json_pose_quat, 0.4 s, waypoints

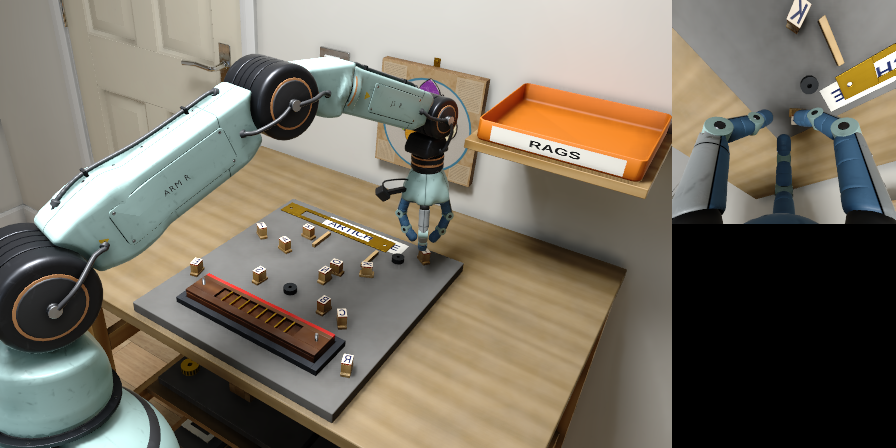R 517 -409 95, -3 -7 -100, 100 8 -4, 28, tips 0 -23 146, 19 11 146, -19 11 146. Base. Camera -491 -450 739, 83 18 -53, 23 -97 4
{"arm": {"position": [0.517, -0.409, 0.095], "rotation": [0.010, 0.678, 0.734, -0.036], "gripper": 0.028, "thumb": [0.000, -0.023, 0.146], "index": [0.019, 0.011, 0.146], "middle": [-0.019, 0.011, 0.146]}, "base": [0.000, 0.000, 0.000]}

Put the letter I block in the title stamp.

{"arm": {"position": [0.546, -0.420, 0.079], "rotation": [0.023, 0.687, 0.723, -0.068], "gripper": 0.032, "thumb": [0.000, -0.024, 0.147], "index": [0.020, 0.012, 0.147], "middle": [-0.020, 0.012, 0.147]}}
